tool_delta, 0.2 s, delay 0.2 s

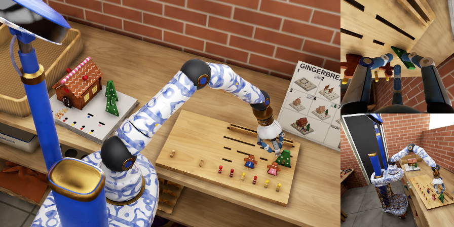R 448 1321 1098, 39 91 -14, 86 -41 -31, 24, tips 0 -20 146, 18 10 147, -17 10 146. Base. Camera 2216, 2 72 70, 100 -3 0

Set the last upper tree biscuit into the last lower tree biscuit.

R499501530499500500499t500500500i499500500m500499500 B500500500
